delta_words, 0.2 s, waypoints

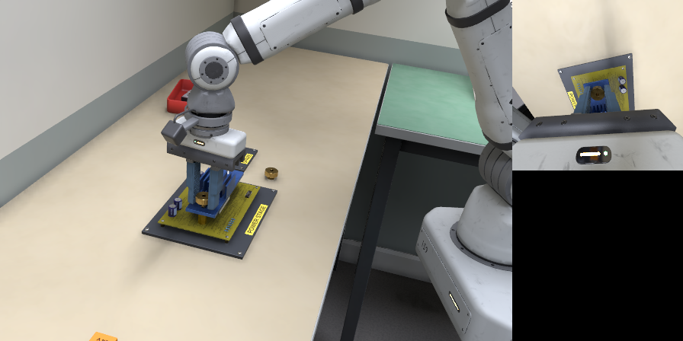R -39 475 768, 0 100 -1, -92 0 40, 24. Base. Camera 540, 5 48 88, 100 -9 0

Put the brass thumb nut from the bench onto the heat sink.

R right 1 down 1 away 1 cw 31 tipright 1 close 24 B500500500
